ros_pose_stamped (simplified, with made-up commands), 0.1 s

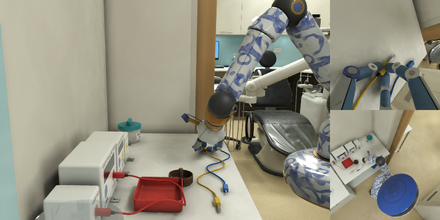R 486 -6 919, 23 -66 -72, -70 -62 34, 9, tips 0 -14 146, 7 4 146, -13 8 146. Base. Camera 384 1070 1269, 21 -96 -20, -98 -22 0
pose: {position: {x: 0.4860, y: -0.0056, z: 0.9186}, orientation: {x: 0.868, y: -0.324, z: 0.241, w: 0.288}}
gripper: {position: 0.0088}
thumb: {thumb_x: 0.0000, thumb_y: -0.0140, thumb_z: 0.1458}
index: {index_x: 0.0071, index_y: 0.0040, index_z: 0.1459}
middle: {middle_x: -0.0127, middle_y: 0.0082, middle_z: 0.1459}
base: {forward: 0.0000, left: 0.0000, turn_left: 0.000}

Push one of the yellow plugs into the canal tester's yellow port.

pose: {position: {x: 0.4860, y: -0.0055, z: 0.9274}, orientation: {x: 0.869, y: -0.324, z: 0.241, w: 0.287}}
gripper: {position: 0.0000}
thumb: {thumb_x: 0.0000, thumb_y: -0.0100, thumb_z: 0.1438}
index: {index_x: 0.0011, index_y: 0.0007, index_z: 0.1425}
middle: {middle_x: -0.0057, middle_y: 0.0032, middle_z: 0.1429}
